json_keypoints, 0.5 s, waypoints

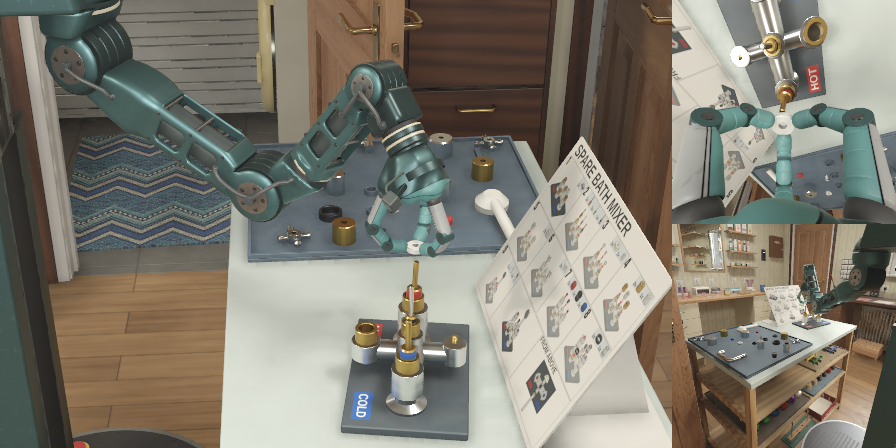R 559 -285 168, 5 -3 -100, -57 82 -5, 21, tips 0 -21 136, 17 10 136, -15 9 137. Base. Camera 382 -1628 956, 4 87 -48, 100 -5 -1
{"arm": {"points": [553.2, -281.2, 287.6, 570.7, -301.8, 168.8, 546.9, -267.9, 166.7], "thumb": [0.0, -20.6, 136.1], "index": [16.6, 9.6, 136.3], "middle": [-15.0, 8.7, 136.5]}, "base": [0.0, 0.0, 0.000]}

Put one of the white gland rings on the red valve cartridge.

{"arm": {"points": [554.2, -287.6, 278.5, 566.9, -302.1, 159.3, 552.2, -279.8, 158.0], "thumb": [0.0, -18.0, 134.8], "index": [13.6, 5.6, 132.3], "middle": [-12.1, 5.7, 134.9]}}
